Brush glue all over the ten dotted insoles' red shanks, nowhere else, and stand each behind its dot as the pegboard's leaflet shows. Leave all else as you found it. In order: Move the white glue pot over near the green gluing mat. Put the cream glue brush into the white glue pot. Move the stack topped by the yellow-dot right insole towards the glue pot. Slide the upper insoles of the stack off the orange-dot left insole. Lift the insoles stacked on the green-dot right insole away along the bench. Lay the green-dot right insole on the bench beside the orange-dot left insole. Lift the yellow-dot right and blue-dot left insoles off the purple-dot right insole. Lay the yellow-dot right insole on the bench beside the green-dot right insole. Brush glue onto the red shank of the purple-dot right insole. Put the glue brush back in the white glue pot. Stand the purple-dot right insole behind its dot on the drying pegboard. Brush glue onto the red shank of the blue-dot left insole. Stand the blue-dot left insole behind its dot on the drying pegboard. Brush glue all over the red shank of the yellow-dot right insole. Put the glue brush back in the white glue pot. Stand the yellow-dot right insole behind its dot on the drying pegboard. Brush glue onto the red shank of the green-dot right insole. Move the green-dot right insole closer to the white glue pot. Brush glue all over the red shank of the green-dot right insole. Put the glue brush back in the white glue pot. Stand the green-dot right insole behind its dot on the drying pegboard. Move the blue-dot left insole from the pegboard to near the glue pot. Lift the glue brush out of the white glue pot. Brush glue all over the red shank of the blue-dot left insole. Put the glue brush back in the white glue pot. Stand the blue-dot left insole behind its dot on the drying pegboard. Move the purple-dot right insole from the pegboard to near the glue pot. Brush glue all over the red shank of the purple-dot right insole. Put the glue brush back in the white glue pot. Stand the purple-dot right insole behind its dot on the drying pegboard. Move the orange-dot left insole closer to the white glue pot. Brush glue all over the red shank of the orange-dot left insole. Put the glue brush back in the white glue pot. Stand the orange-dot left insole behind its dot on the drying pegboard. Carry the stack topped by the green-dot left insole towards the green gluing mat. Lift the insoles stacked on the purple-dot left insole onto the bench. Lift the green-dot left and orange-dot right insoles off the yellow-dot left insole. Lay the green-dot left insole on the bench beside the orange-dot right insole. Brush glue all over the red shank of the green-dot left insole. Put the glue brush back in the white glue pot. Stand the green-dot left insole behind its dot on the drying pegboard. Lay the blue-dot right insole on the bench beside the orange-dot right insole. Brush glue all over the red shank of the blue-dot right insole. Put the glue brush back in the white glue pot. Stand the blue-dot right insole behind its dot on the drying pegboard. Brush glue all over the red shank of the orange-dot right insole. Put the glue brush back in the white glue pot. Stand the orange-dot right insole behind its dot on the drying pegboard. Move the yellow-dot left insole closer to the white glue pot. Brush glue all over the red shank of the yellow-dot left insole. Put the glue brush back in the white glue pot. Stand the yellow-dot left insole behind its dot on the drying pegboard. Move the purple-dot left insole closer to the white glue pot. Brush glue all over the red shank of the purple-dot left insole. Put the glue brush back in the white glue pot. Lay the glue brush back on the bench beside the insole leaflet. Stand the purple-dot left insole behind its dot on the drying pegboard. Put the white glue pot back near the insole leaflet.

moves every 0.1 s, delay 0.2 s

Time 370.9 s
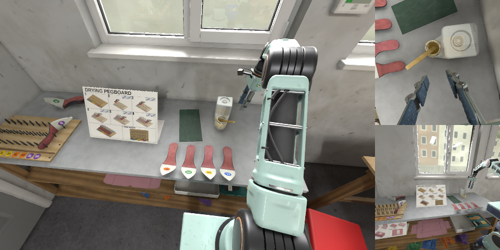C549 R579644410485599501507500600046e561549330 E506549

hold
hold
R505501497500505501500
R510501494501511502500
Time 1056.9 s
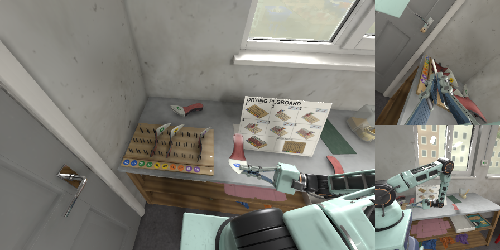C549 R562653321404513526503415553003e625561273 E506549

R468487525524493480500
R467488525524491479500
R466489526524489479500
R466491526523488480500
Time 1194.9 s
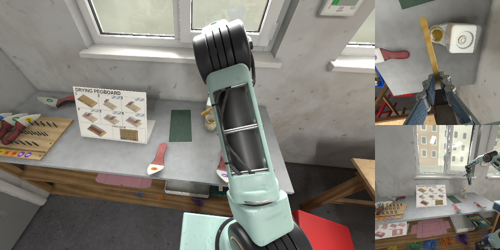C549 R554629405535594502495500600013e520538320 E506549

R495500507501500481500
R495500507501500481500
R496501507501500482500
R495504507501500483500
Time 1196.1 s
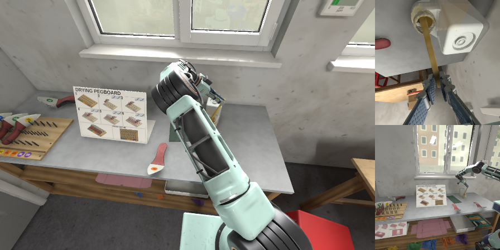C549 R550642411574567504496499600013e498564326 E506549

R507514500499500508500
R509511500500500509500
R509508501500500509500
R510509500500500509500
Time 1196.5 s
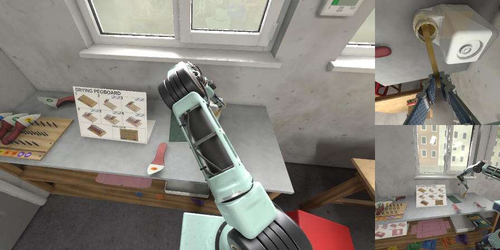C549 R552649411567574503495500600013e503562328 E506549

R509508501500500508500
R506506500500500506500
R503503500500500503500
R501501500500500501515
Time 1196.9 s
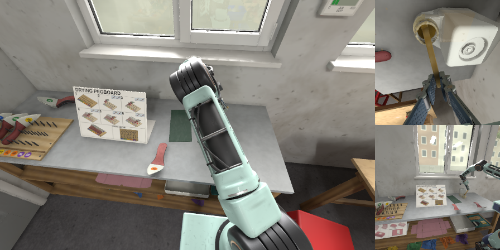C549 R556653411555583503495499600013e510558330 E506549

R500500500
hold
hold
hold
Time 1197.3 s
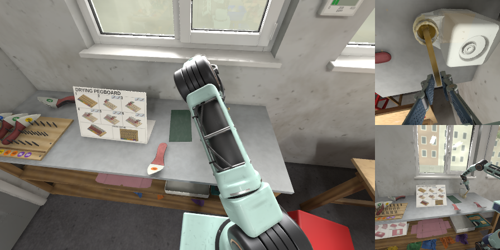C549 R557654411553585503496499600024e511557330 E506549

hold
hold
hold
R499499500
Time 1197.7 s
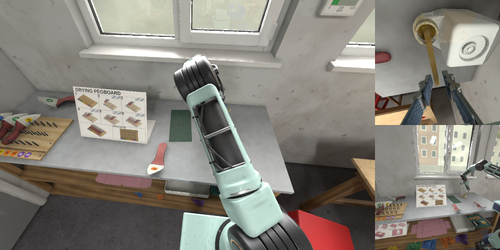C549 R557654411553585503496499600028e511557330 E506549

R496493500
R493486500500500501518
R495478499499500509500
R500476500499500518500
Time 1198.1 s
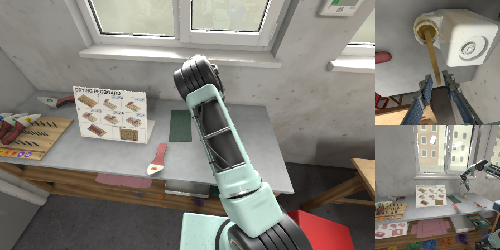C549 R557654411553585503496499600028e511557330 E506549

R510482501499500525500
R516492501498500530500
R519500502499500531500
R518505502499499530500
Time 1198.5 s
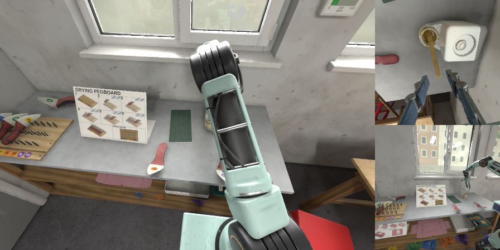C549 R556644412532595502495500600046e523547329 E506549

R513506501500499524500
R509506501500500516500
R503503501500500508500
hold
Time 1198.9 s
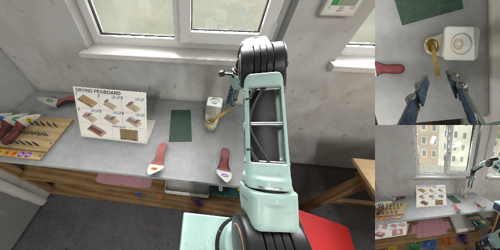C549 R563645412491600499495500600046e548548331 E506549

hold
hold
hold
hold
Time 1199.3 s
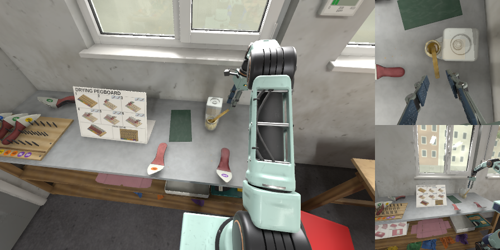C549 R564646413484599499495500600046e552550332 E506549

hold
hold
hold
hold
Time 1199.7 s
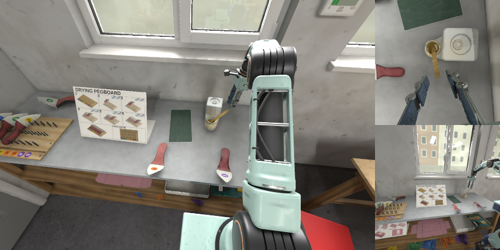C549 R564646413484599499495500600046e552550332 E506549

hold
hold
hold
hold
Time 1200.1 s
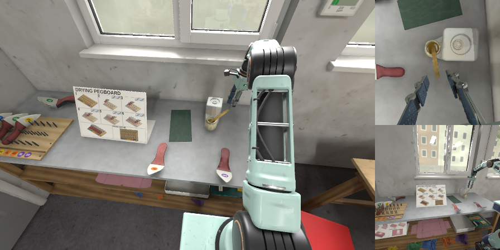C549 R564646413484599499495500600046e552550332 E506549

hold
hold
R499504500498503500490
R499508500496505500500
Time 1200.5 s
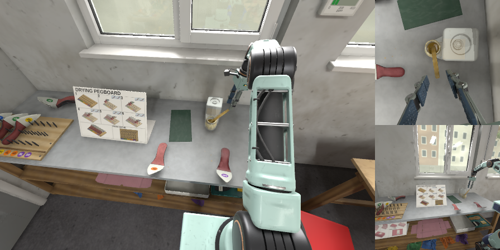C549 R564646413484599499495500600046e552550332 E506549

R498513500496504500500
R497516500
R497517500499501500500
R497518499
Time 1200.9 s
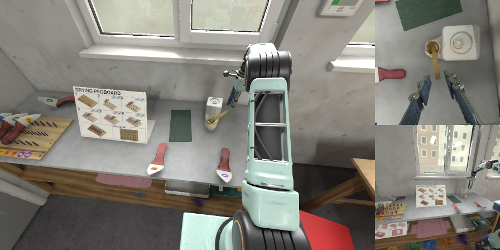C549 R563649412484599496500504600036e552554334 E506549

R498515500
R498512499
R499507500
hold
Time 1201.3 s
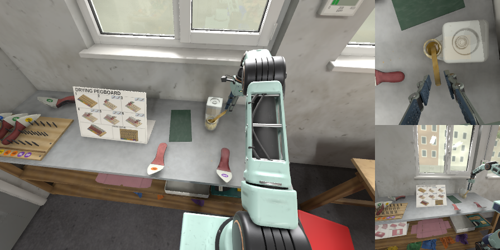C549 R562656412484599495501506600036e552557336 E506549

hold
R500499500500500500474
hold
hold
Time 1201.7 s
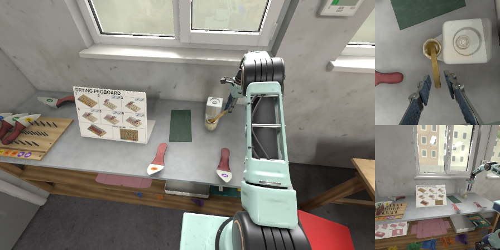C549 R562659412484599495501505600036e552558336 E506549

hold
hold
hold
hold
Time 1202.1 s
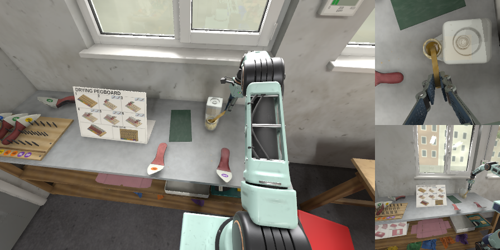C549 R562658412484599495501505600013e552558336 E506549

R500500500500500500496
hold
hold
hold
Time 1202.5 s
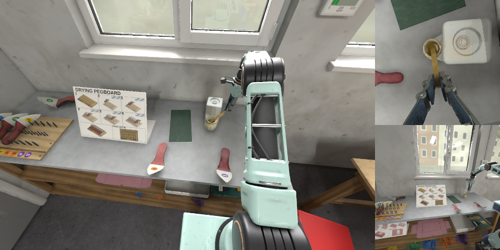C549 R562658412484599495501505600013e552558336 E506549

hold
R497496500501499496500
R493491499502498492500
R490487499502498490500
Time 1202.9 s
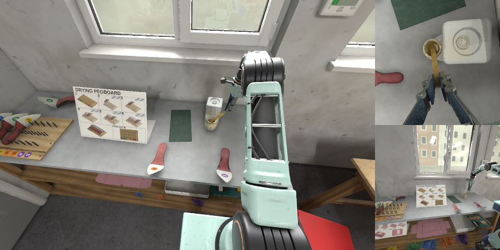C549 R562658412484599495501505600013e552558336 E506549

R489487499502497490500
R490487500502497489500
R489486500502498489500
R490484499501498490500
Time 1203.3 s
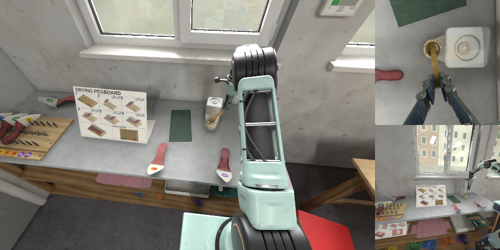C549 R558654412497600498498502600013e542551333 E506549

R492481499501498490500
R494477499501499491500
R495476500500500491500
R497481500500501493500
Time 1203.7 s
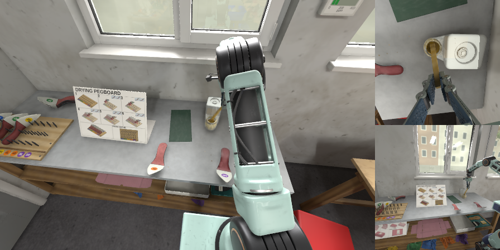C549 R554647411513599501494500600013e532546329 E506549

R497487500500500496500
R499492500499500498500
R499496500
R499499500500500499500
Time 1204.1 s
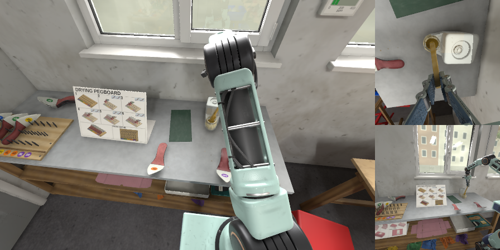C549 R552638411524597502494500600013e526543327 E506549

R499498500
R499498500
R499498500
R499498500500500499500
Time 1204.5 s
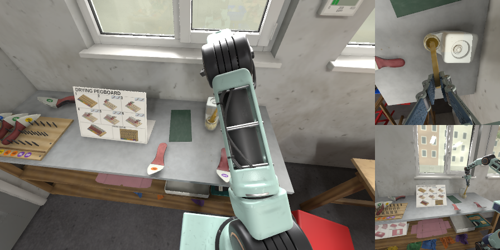C549 R552637411525597502494500600013e526543327 E506549

R499498500
R499498500
R499498500
R499497500500500499500
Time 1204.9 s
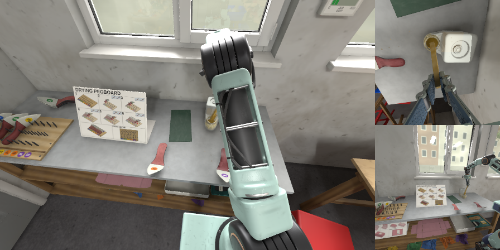C549 R551636411526597502494500600013e525543326 E506549

R499497500
R499498500
R499498500
R499498500500500499500
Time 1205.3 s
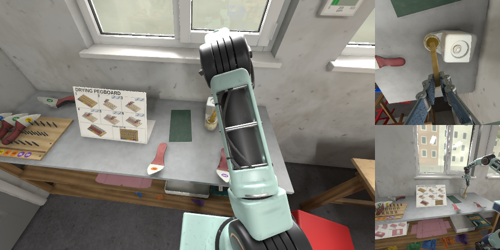C549 R551635411527596501494500600013e524543326 E506549

R499498500
R499498500
R499498500
R499498500500500499500
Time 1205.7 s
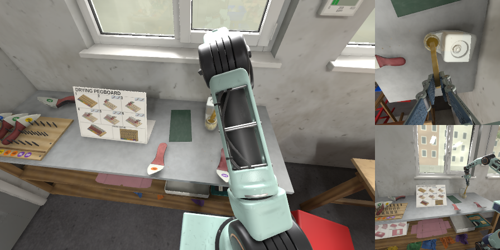C549 R550634411528596502494500600013e524543326 E506549

R499498500
R499498500
R499498500
R499498500500500499500
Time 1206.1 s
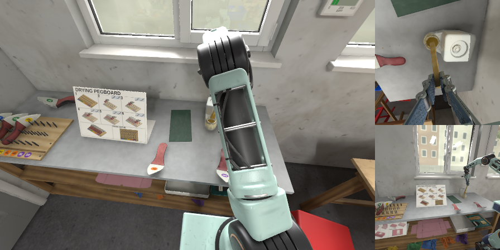C549 R550633411529596502494500600013e523543325 E506549

R499498500
R499498499
R499498499
R499498500500500499500
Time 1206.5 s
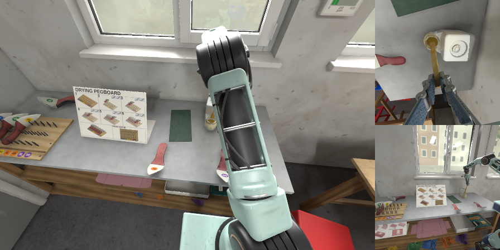C549 R550632411530596502494500600013e523543325 E506549

R499498501
R499498500
R500498500
R499497500500500499500
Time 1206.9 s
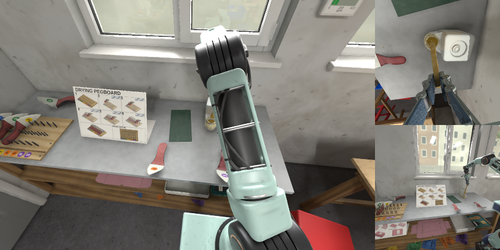C549 R549631411530595502494500600013e522543325 E506549

R500497499
R502494496501501501500
R507491491501501505500
R516498481502501510500
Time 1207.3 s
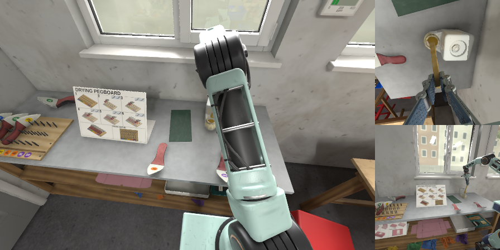C549 R549630411531595502494500600013e522542325 E506549

R524509472503502515500
R526515467504503518500
R527516467503503519500
R527518467502502519500
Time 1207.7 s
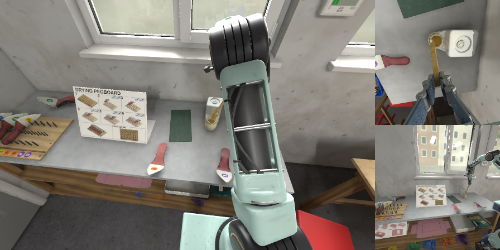C549 R556630403518598504497496600013e529532318 E506549

R527520468502502518500
R527521468502503518500
R527522467502503518500
R528523467502502518500
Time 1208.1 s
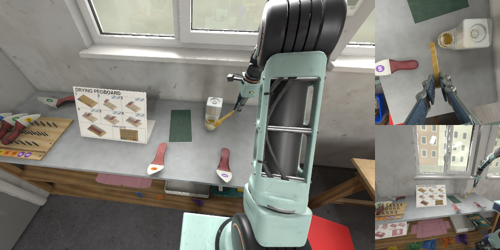C549 R567638389490599508503492600013e547525312 E506549

R528525467501502518500
R527527467501502519500
R526528467501502518500
R527529466501502518500
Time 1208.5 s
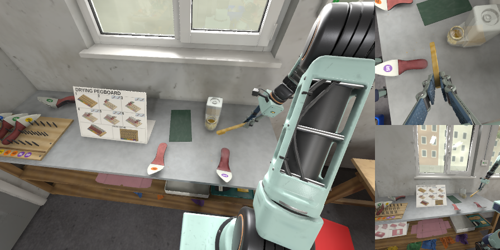C549 R580648375464593511509491599013e567528311 E506549

R527530467500502518500
R528531467500502518500
R527532468500502517500
R526533469500502517500
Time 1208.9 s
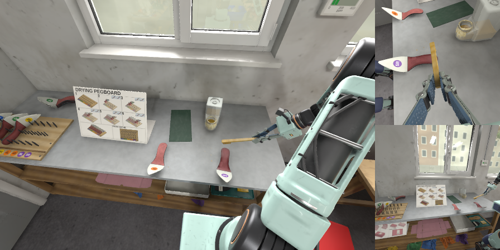C549 R590659363443581514514493599013e589541311 E506549

R524532471500502516500
R518526477500501512500
R511518485500501507500
R505509493
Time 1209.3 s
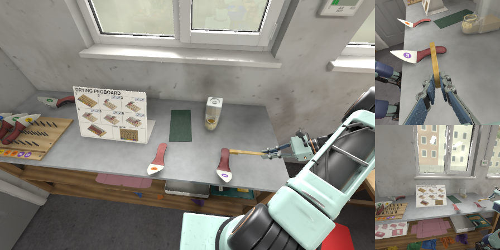C549 R603675347422560516518498598013e609565308 E506549

R502503498
hold
hold
hold
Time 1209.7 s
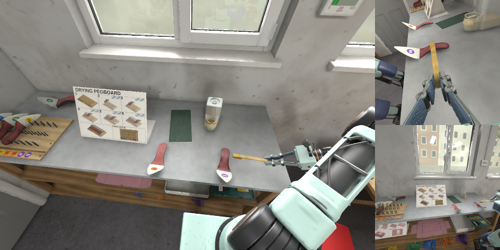C549 R607680344418555516519499598013e614573306 E506549

hold
R500500500500500501500 B500505500
B500513500
B501521500
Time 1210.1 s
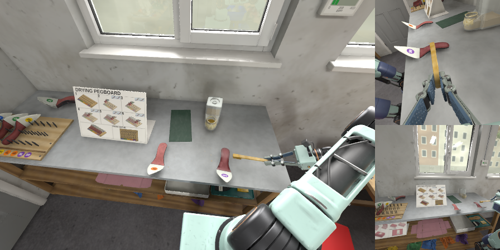C549 R607680344418555516519500598013e614573306 E506549

B501526500
B501526500
B500523500
B500515500
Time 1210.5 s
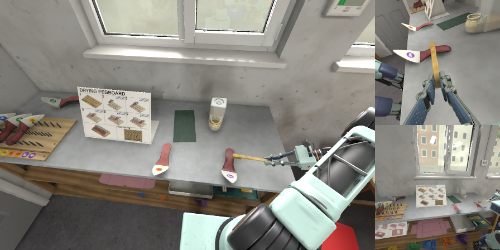C549 R607680344418555516519500598013e613573306 E506549

B500507500
hold
hold
hold
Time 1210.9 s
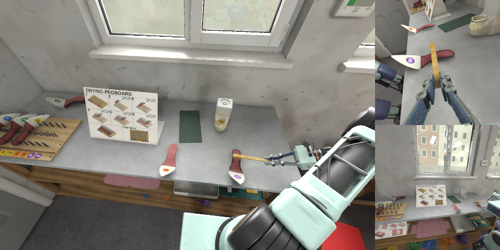C549 R607680344418555516519500598013e614573306 E506549

hold
hold
R498502495505500499500
R497505489510500497500
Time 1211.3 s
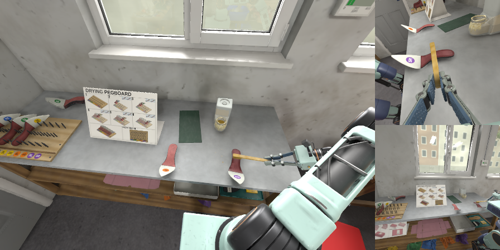C549 R607680344418555516519500598013e614573306 E506549

R496507484513500496500
R495507482515500496500
R495507484514500496500
R497507487511500497500
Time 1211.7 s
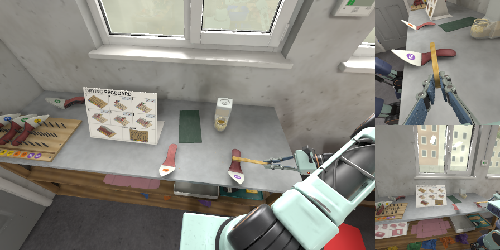C549 R605682339420555523519486597013e616570301 E506549

R498509493506500499500
R498511498
R491508502
R485504504500500499500
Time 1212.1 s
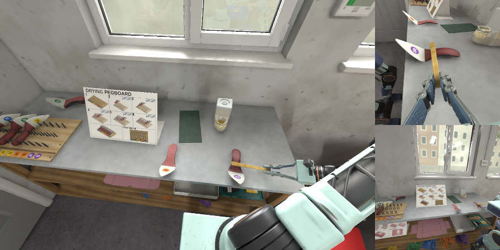C549 R604684334422554532518470594013e620570294 E506549

R490502503
R500502500
R509501498
R515500496500500499500
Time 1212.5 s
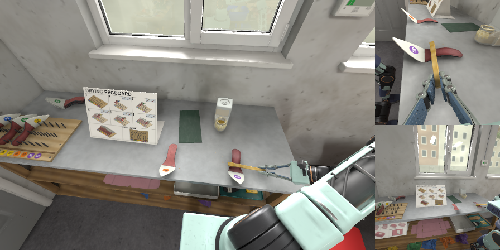C549 R600687335423554533518469593013e620570295 E506549

R519500495
R517500496
R503498500
R487497503
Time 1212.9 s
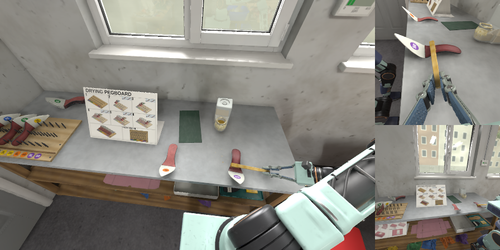C549 R605688333423555533518469593013e621572294 E506549

R480498505
R481500504
R489502502
R499502500500500499500
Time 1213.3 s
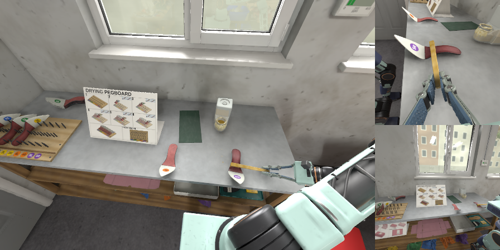C549 R602687334423555533518469593013e620570295 E506549

R510501498
R516500497
R519500496499501500500
R516500496
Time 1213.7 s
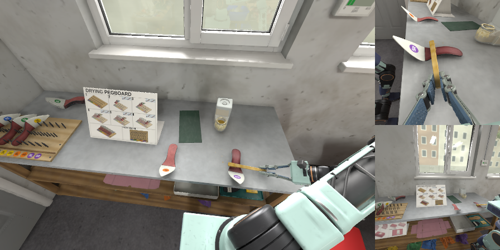C549 R601688334424556533518469593013e620569295 E506549

R503499499
R487497503
R480498505500500499500
R480500504
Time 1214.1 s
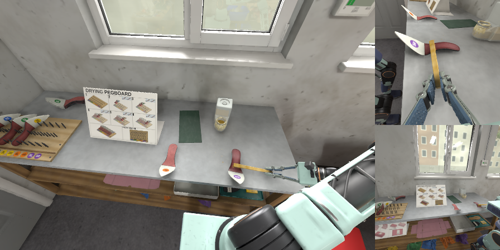C549 R607688333424556533518470594013e621571294 E506549

R489501502
R499502500500500500500
R510502498
R516501496500500499500
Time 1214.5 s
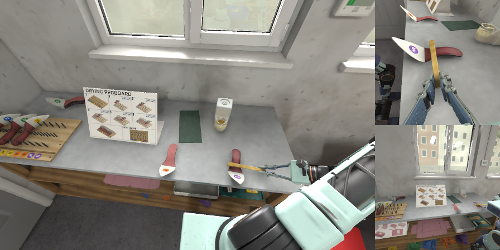C549 R599687335424557533518470594013e619567295 E506549

R519500496
R517500496
R503498499
R487497503
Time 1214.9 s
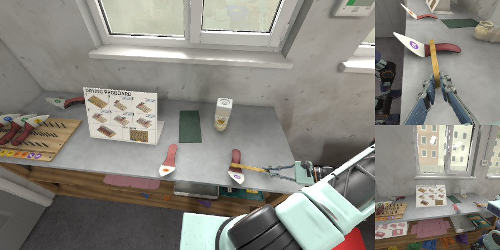C549 R605688334425557533518470594013e620569294 E506549

R480498505
R481500505
R489502502500500500500
R499502500
